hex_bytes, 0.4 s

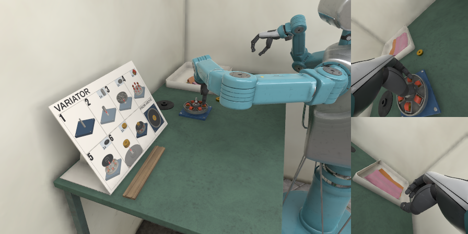R 429 361 1303, -29 94 19, -79 -35 51, 24, tips 15 27 124, 21 66 125, 4 66 125. L 128 498 1009, 0 100 0, -13 0 -99, 11, tips 15 -28 124, 15 -66 126, 7 -43 71. Base. Camera 565, 0 50 86, 100 0 0

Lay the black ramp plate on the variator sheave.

800800800800800800BED8008008008008008008008008006EE7C4662805817629E2D8008008008008008007FE801819800800800
